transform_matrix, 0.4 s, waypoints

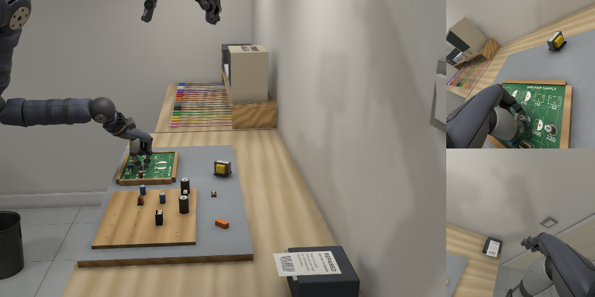R 591 12 528, 0 0 -100, 100 0 0, 96, tips 15 -12 123, 21 106 124, 4 106 125, -13 107 122, -28 104 102. L 271 487 51, 3 2 -100, -47 -88 -3, 1, tips 16 -34 124, 16 -57 126, 6 -44 67, -10 -42 59, -22 -41 53. Camera 878 -752 585, -26 91 -34, 96 27 -2
right matrix: 0.000 1.000 -0.001 0.591 1.000 0.000 0.000 0.012 0.000 -0.001 -1.000 0.528; gripper: 0.096; thumb: 0.015 -0.012 0.123; index: 0.021 0.106 0.124; middle: 0.004 0.106 0.125; ring: -0.013 0.107 0.122; little: -0.028 0.104 0.102
left matrix: 0.883 -0.469 0.030 0.271 -0.469 -0.883 0.020 0.487 0.017 -0.031 -0.999 0.051; gripper: 0.001; thumb: 0.016 -0.034 0.124; index: 0.016 -0.057 0.126; middle: 0.006 -0.044 0.067; ring: -0.010 -0.042 0.059; little: -0.022 -0.041 0.053

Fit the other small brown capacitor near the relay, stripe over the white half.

right matrix: 0.000 1.000 -0.001 0.591 1.000 0.000 -0.001 0.012 -0.001 -0.001 -1.000 0.528
left matrix: 0.883 -0.468 0.044 0.270 -0.469 -0.882 0.029 0.488 0.025 -0.046 -0.999 0.048; thumb: 0.015 -0.033 0.124; middle: 0.006 -0.044 0.066; ring: -0.011 -0.042 0.059
